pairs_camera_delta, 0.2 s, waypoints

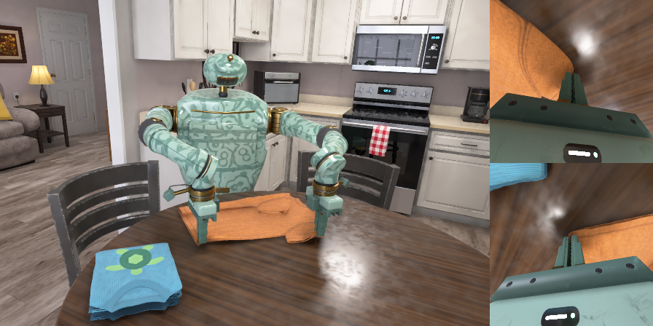R -118 206 920, -3 95 31, -40 -29 87, 4. L 215 195 962, -4 95 31, 39 30 -87, 3. Base. Camera 1419, 4 -95 -30

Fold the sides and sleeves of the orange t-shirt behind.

R: position x=-1 y=-5 z=+1 grip=-4 | L: position x=-2 y=-14 z=+2 rotation rx=+0.1 ry=+0.0 rz=+0.0 grip=+1 | base forward=+0 left=+0 turn_left=+0.0
